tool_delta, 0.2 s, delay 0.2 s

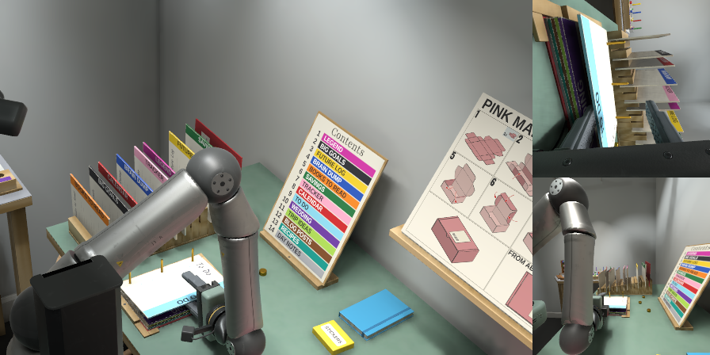R -91 1219 1418, -56 14 82, -8 -99 12, 59. Camera 1282, 3 54 84, 100 -6 0

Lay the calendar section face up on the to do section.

R501552470508509490500
